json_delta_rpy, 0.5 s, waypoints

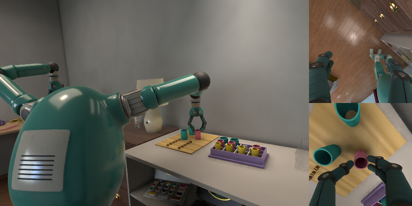R 506 -509 75, 0 -2 -100, 18 -98 2, 32, tips 0 -25 146, 12 24 147, -12 25 147. L 376 379 300, 0 0 -100, 0 -100 0, 126, tips 0 75 145, 12 -74 147, -12 -74 147. Base. Camera -668 -456 404, 98 18 -12, 17 -98 -7

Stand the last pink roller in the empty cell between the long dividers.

{"right": {"position": {"x": -0.6, "y": -0.1, "z": -3.2}, "rotation": {"roll": 0.0, "pitch": 0.0, "yaw": -0.4}, "grip": 0.11, "thumb": {"thumb_x": 0.0, "thumb_y": 10.9, "thumb_z": -2.2}, "index": {"index_x": 0.0, "index_y": -8.0, "index_z": -1.9}, "middle": {"middle_x": 0.0, "middle_y": -6.8, "middle_z": -0.9}}, "left": {"position": {"x": 0.0, "y": 0.0, "z": 0.1}}, "base": {"forward": -0.1, "left": 0.0, "turn_left": 0.0}}
